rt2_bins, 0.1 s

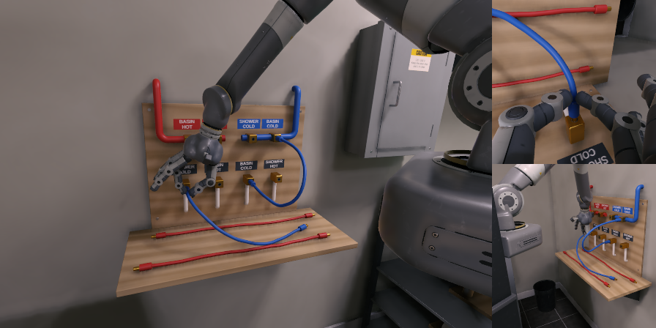R 691 31 173, 30 20 -93, 54 77 34, 4, tips 0 -15 176, 30 94 177, 0 12 177, -30 94 177. Camera 111 442 435, 63 -73 -25, -75 -66 3

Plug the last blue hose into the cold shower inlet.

0 129 128 128 128 128 128 255 128 128 128 128 128 128 128 128 128 128 128 128
